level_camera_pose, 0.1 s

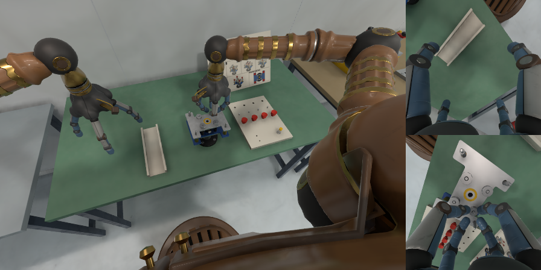R 45 590 533, 0 100 0, -5 0 100, 26, tips 0 -23 177, 24 2 178, 2 23 178, -23 -2 178. L -354 525 390, 0 100 0, 30 0 -95, 195, tips 0 110 179, 110 0 179, 0 -110 179, -109 0 179. Camera 769, 0 83 55, 100 0 0
R511647383500600500495500600026t500500500i500500500m500500500r500500500 L412631347500600500530500405195t500500500i500500500m500500500r500500500

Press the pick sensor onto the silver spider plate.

R512637383500600501494499600030t500498501i501499501m499502501r499501500 Lt500499500i499500500m500501500
